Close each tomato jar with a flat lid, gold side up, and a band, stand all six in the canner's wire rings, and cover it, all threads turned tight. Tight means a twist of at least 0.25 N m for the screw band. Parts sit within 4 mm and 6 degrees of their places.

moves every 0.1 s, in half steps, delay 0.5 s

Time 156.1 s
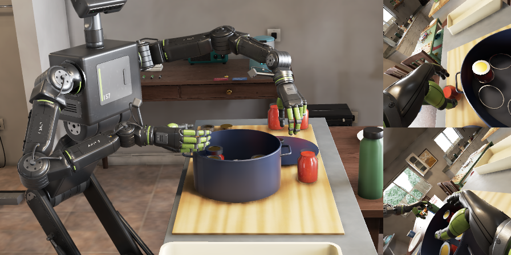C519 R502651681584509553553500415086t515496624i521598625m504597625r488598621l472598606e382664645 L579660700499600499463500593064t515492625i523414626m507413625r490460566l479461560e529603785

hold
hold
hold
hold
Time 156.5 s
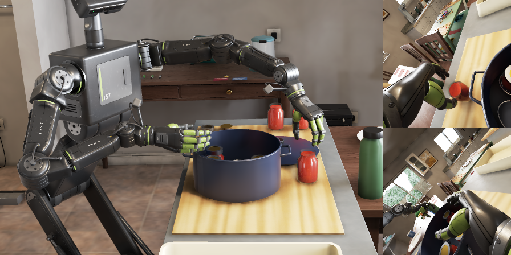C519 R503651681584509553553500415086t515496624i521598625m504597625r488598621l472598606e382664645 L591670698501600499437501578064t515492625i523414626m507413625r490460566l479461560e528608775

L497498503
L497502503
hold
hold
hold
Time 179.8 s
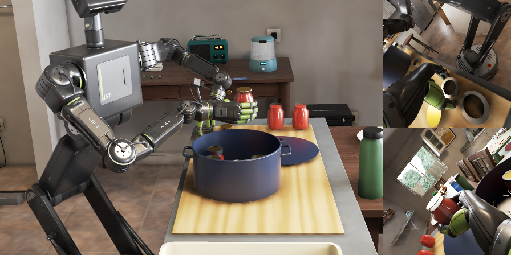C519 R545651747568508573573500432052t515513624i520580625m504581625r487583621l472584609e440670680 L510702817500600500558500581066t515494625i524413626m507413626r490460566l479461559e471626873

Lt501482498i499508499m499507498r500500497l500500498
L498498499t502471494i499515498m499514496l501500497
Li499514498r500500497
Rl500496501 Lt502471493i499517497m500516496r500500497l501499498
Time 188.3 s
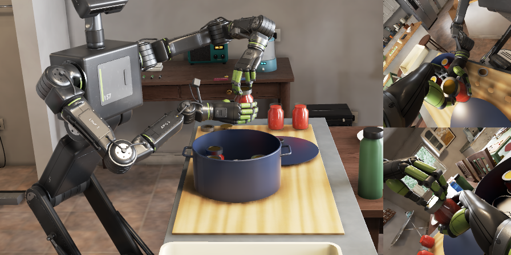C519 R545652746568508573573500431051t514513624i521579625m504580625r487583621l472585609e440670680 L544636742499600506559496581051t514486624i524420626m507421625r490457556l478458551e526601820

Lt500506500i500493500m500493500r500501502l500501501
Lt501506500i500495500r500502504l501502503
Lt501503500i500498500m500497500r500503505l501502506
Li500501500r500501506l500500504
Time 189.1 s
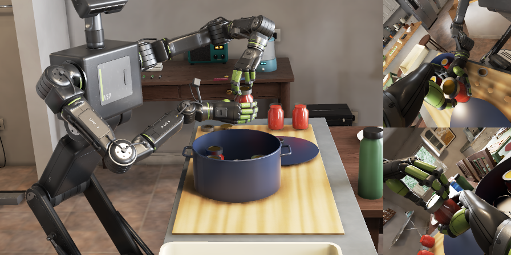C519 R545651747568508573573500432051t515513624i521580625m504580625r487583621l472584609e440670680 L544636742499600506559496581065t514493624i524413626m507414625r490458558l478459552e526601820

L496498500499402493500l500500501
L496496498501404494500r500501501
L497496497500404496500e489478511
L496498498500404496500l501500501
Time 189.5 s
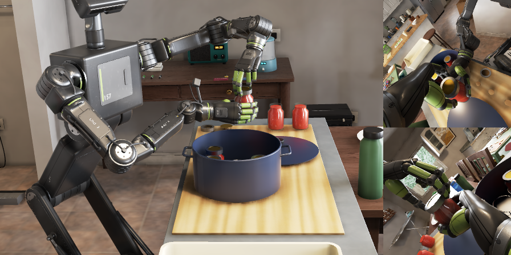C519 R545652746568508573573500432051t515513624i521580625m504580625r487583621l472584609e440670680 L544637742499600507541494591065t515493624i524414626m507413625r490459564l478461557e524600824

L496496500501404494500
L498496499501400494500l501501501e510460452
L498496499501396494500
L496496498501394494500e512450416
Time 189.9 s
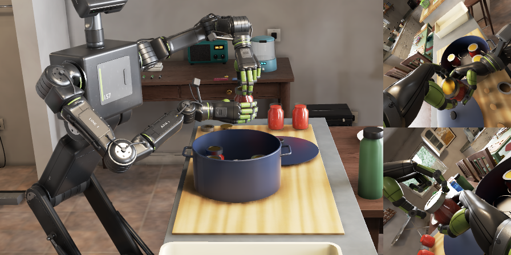C519 R545652747568508573573500432051t515513624i521579625m504580625r487583621l472584609e440670680 L544637742499600506471494595065t515493624i524414626m507413625r490459566l478460558e520598834

L496498498502396494500
L497498501502394494500e506460400
L496498500502394494500e493454399
L496498500502394494500e482450399
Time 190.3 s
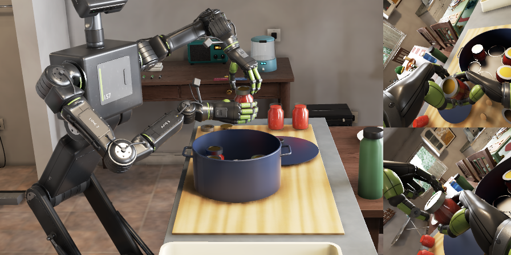C519 R545652747568508573573500432051t515513624i521580625m504580625r487583621l472584609e440670680 L543637742498600505415496553065t515493624i524414626m507413625r490460566l479461559e520591829

L496496500502396494500e481462407
L496496500503396493500e480472413
L496496498502400494500e485488424
L496496498500436496500
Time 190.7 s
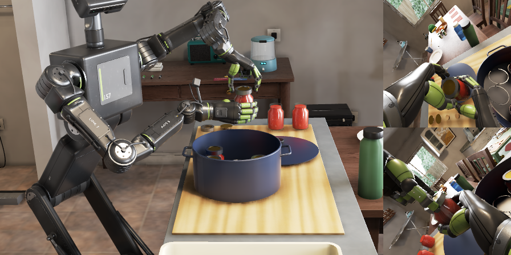C519 R545652746568508573573500432051t515513624i521580625m504580625r487583621l472584609e440670680 L543637742498600505402499478065t515493624i524414626m507413625r490460566l479461560e522582811

L496498500499476497500
hold
L497498501500500500500
hold
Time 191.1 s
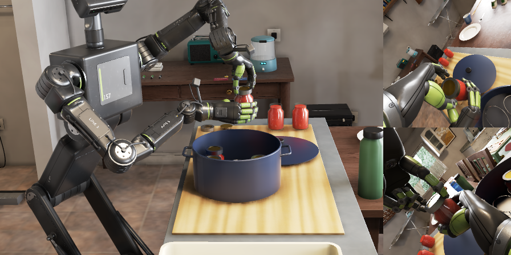C519 R545651747568508573573500432051t515513624i521579625m504580625r487583621l472584609e440670680 L543637742499600505446504416065t515493624i524414626m507413625r490460566l479461560e518573791

Lt500489500i500510500m500511500
Lt500488500i500511500m500512500
Lt500494500i500511500m500512500
Lt500493499i499501499m500501499
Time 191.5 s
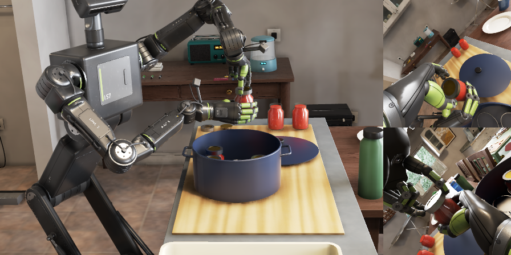C519 R545652747568508573573500432051t515513624i521580625m504580625r487583621l472584609e440670681 L543636742499600505473504404065t515493624i524414626m507413625r490460566l479461560e517572786

Rl500496501 Lt501478497i498506499m499506498r500500497l500500498
Lt503464492i498513498m499512496
L496498500500518500500t503464491i499516497m499515495r500500497l501500497
L496498500501558503500t503463490i499520496m500519494r500500497
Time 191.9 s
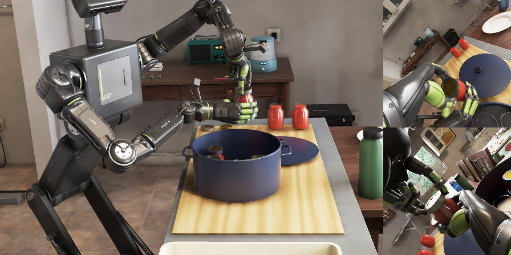C519 R545652747568508573573500432051t515513624i521579625m504580625r487583621l472584609e440670680 L543636742499600505473504404054t515488625i524420626m507420626r490460566l479461560e517573786

L497496501499588506500i498520496r500500497l501499497e499490554
Rl501497500 L497496503499598506500m500518495r500500497
L497498503499600506500r500500497l500500498
L497498501499602506500r500499497l500500498e504512588
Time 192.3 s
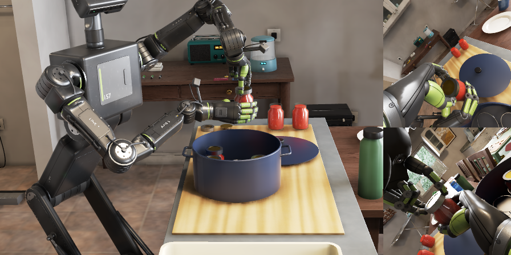C519 R545651747568508573573500432051t515513624i521579625m504580625r487583621l472584609e440670681 L543637742499600505473504404051t515486624i524420625m506421625r490460564l479461558e517573786

L498498499498600506500
L496498498498600506500
L496498498499602506500t501463490r499499498l500499499e500546598
L496498500499602506500
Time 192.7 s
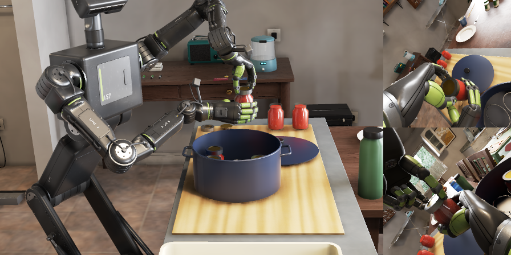C519 R545652747568508573573500432051t515513624i521579625m504580625r487583621l472584609e440670681 L543637742498600505433503426050t516486625i524421625m506421625r490460561l479461555e517571796

L496498500498600506500
L496498498498598506500r500498499l500499499e495552563
L496498498498596506500
L496498498498594506500
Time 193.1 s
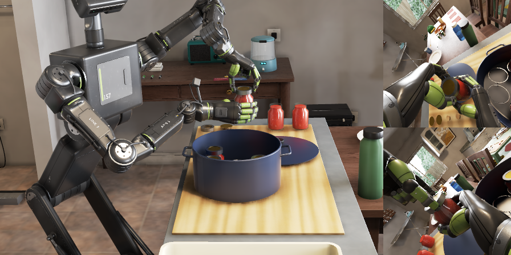C519 R545652747568508573573500431051t515513624i521579625m504580625r487583621l472584609e440670680 L544637742498600505400499490050t516486625i524421625m506421625r491460558l479460553e518576815

L496498498499592506500e517556507
L496498498499594506500
L498498499497594507500
L496498498498586506500
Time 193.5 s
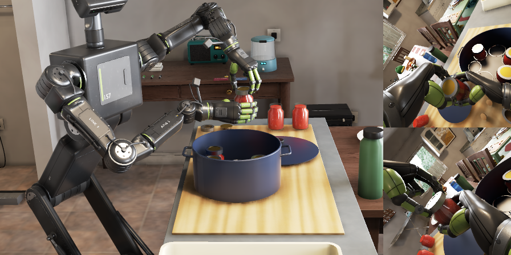C519 R545652747568508573573500431051t515513624i521579625m504580625r487583621l472584609e440670680 L544637742498600506426495567050t516486625i524421625m505421625r490458556l478459552e517587832

L496498498498576504500
L494496499498572504500
Rt502536491l501495501 L496496500498568504500t497463489m501517495
Rt502532492i500484497m500494499r500495500 L497498501499544502500
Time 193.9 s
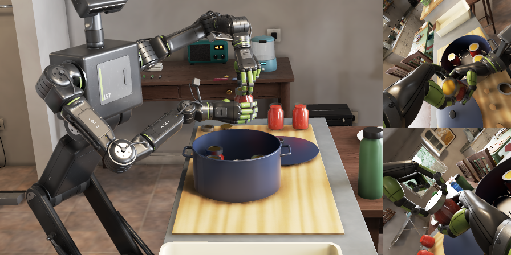C519 R545652747568508573573500431051t515513624i521579625m504580625r487583621l472584609e440670680 L544637742499600507485493599050t515486624i524421625m505421625r490457556l478458551e520596833

Rt502530493 Lt493464490
Rt501527494i500486498m500497499
Rt501526495i500487499r500496500 Lt491464489
Rt501519497i500491499m500498500r500497500l500497500
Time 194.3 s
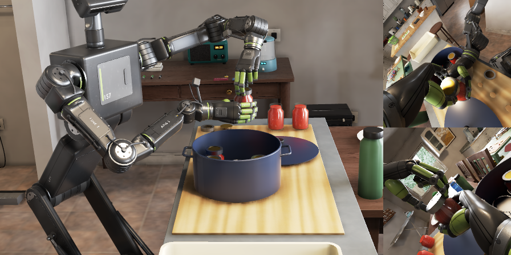C519 R545651747569508572573500431048t515515624i521578625m504579625r488581621l472584609e440670681 L544637742499600506536495593050t518486625i523421625m505422625r490457556l478458551e524599825

Rt500507500i500496500m500499500r500499500l500499500 Lt490464489m502517495
Rt500499500i500501500m500501500r500501500l500501500
Rt500497500i500503500m500504500r500504500l500503500 Lt492465489
Rt500495500i500504500m500506500r500506500l500508499
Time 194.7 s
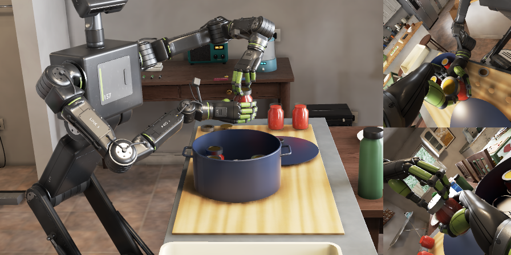C519 R545651747569508572572500431045t514516623i521577624m504577624r488580621l472584609e440670681 L544637741499600505558497581050t521485624i523420625m504422625r490457556l478458551e526600821

Rt500484500i500516500m500516500r500514501l501510498 Lt501465491i498519497m500520495
Rt500479499i500520500m501520500r500515500l501509497 Lt507465492
Rt501487500r500511500l500505498 Lt510465492
Rt501496500i500504500m500505500l499503499 L496494500500500500500t512466492i497516497
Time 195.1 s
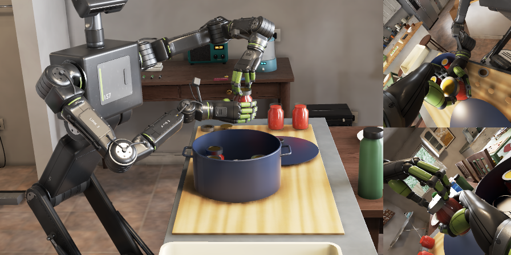C519 R545651747569508572572500431046t514516624i521577624m504576624r487579621l472584609e440670681 L543637741498600505558497581050t516485624i523420625m505421625r490457556l478458551e526600820

Rt500502501i500498501 Lt511467492i497515497m499518495
R494498498i500497501m500498501 Lt509467492
R478496480 L496494498
R459492459m500499500 Lt506465491i498517497
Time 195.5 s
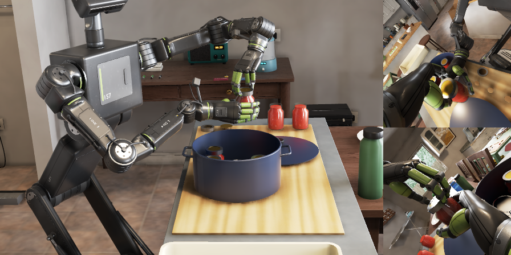C519 R545651747568508573573500431079t514500624i521594625m504593625r487593622l473595607e440670680 L544638742499600506559496581049t504485623i525423625m507420625r490457556l478458551e526600820

R440490436e454500435 Lt506464491m500518495
R429488422e440494420 L496494494
R424488418e432492419 L503494473501494498500e505488478
R429488422e428488428 L511494448501488498500e507486457
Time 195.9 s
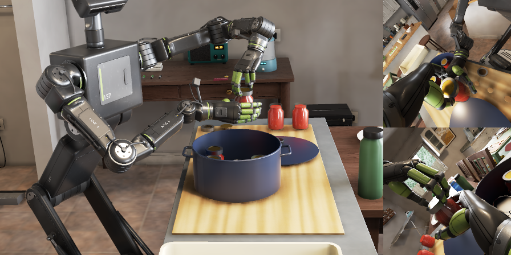C519 R545651746568508573573500432087t515496624i521598625m504598625r487598622l472598606e440670680 L544638742499600506559496581051t511486624i524422625m506421625r490457556l478458551e526600821

R442490436e439486444 L518492423498480499500e511486439
R460492455 L523494410498474499500
R480496476 L525494406499470497500
R492496494 L523494405499470497500
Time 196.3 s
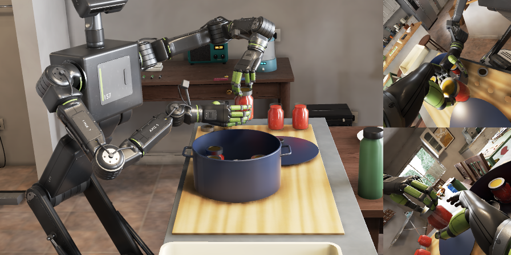C519 R536650736568509573573500431086t515496625i521598626m504597625r487598622l472598606e430670667 L544638742499600505559496581050t513487624i525422625m506421625r490457556l478458551e526600820

L522502407497470497500
L518518416497468497500e500500435
L509550447500470496500t506464491i497517497e501508468
L502578479500472496500e504518500
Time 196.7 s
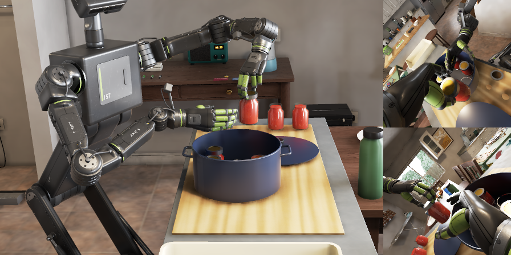C519 R522648720568508573573501431086t515496625i521598626m504597625r487598622l472598606e417668655 L548637727498600505547496588050t513487624i525422625m507421625r490457556l478458551e528597809

L499594497499480497500e507534514
L498592504498486499500e508536508
L497576503
L496554500
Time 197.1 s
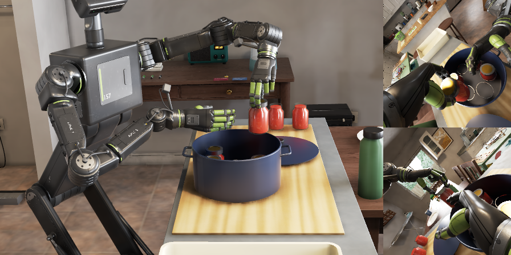C519 R521648719568508573573501432086t515496625i521598626m504597625r487598622l472598606e416668654 L554639707498600504526497596050t513487624i525422625m507421625r490457556l478458551e529597793

L496526498
hold
Lt502464490i498518496m500517495
hold
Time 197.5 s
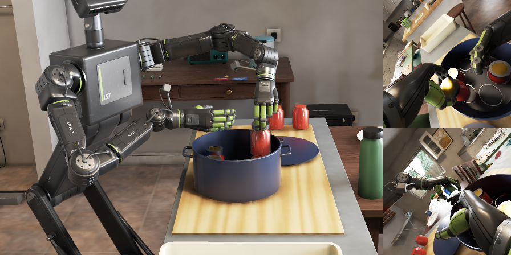C519 R521648719568508573573501432086t515496625i521598626m504597625r487598622l472598606e416668654 L554659704499600504510496599051t516487624i524421626m506421625r490457556l478458551e530602794

hold
hold
hold
hold
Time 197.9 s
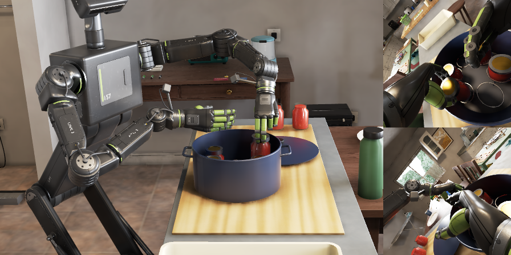C519 R521648719568508573573501432086t515496625i521598626m504597625r487598622l472598606e416668654 L554667704499600504510496599051t516487624i524421626m506422625r490457556l478458551e530606794

L497492501
hold
hold
hold
L495508502498500499500
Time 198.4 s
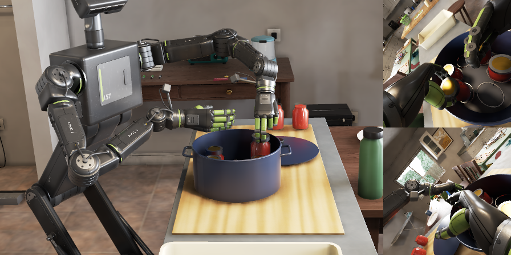C519 R521648719568508573573501432086t515496625i521598626m504597625r487598622l472598606e416668654 L554667704499600504510496599050t516487624i524421625m506421625r490457556l478458551e530606794

L492522503496500498500
L492530503
L496528500
L498528499t501464490
